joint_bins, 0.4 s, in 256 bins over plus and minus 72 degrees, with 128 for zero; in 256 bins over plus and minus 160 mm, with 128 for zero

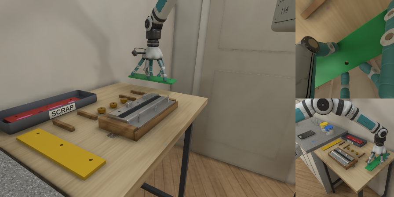R joints 47 68 63 0 48 62, 520 -497 77, 1 -1 -100, -33 -95 0, 55, tips 0 -32 145, 100 -33 140, 21 31 146, -21 31 145, -90 -29 145. Torso joints 882. Base. Camera 367 396 258, 18 -93 -32, -98 -20 3

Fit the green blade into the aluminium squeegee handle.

124 101 173 131 99 103 65 128 128 128 128 128 128 129 128 128 127 128 129 128 128 128 128 128 128 128
